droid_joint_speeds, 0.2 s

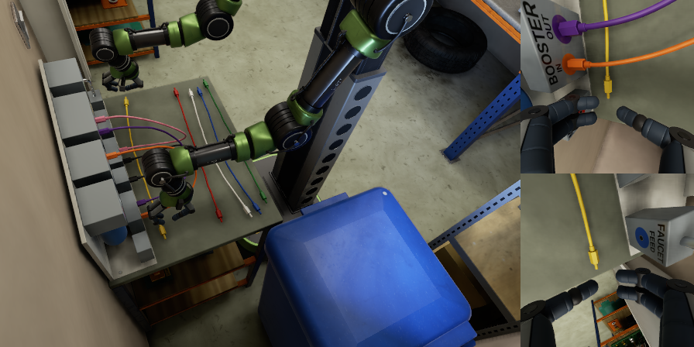R joints 9 19 66 -7 -111 10, 555 -337 72, 20 -26 -94, 94 -23 26, 22, tips 0 -20 130, 12 19 131, -12 19 131. L joints -5 16 72 -9 -109 0, 566 214 72, 33 12 -94, -94 14 -31, 22, tips 0 20 130, 12 -18 131, -12 -20 131. Torso joints 767. Base. Camera 640 678 1084, -33 -42 -84, -89 43 14

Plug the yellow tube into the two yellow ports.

[0.00, 0.00, 0.00, 0.00, 0.00, 0.00, 0.83, 0.000, 0.000, 0.000, 0.000, 0.000, 0.000, 0.000, 0.000, 0.000, -0.01, -0.06, 0.07, -0.23, 0.18, -0.73, 0.82, 0.000, 0.000, 0.000, 0.000, 0.000, 0.000, 0.000, 0.000, 0.000, 0.000, 0.000, 0.000, 0.00]
